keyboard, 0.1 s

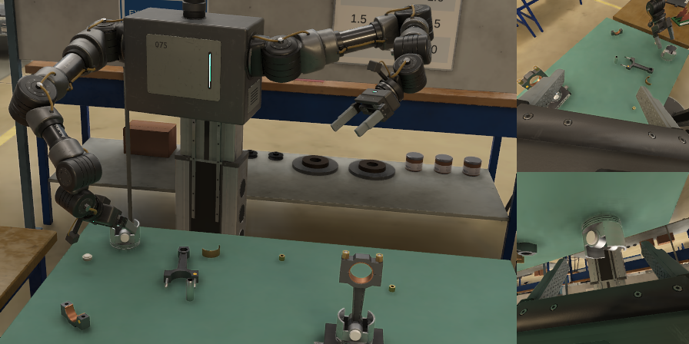R -352 887 1766, 29 67 69, -92 0 39, 110. L 233 558 1658, -72 55 -42, -36 22 91, 110. Camera 969, 1 38 93, 100 -4 0

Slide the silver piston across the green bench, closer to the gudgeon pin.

R> d2 f5 w7
